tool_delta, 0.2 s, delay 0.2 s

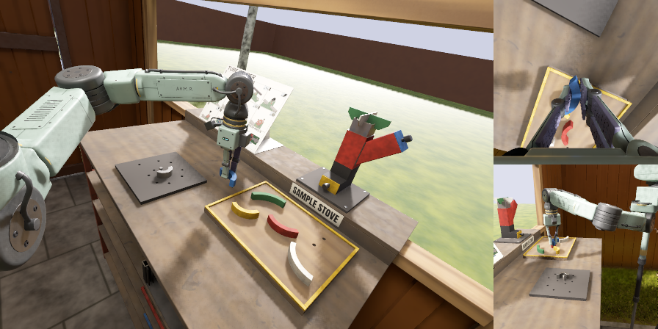R 6 372 584, 0 100 0, 40 0 92, 15. Base. Camera 494, 9 50 86, 99 -17 0

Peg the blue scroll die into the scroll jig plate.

R612499499500500441485
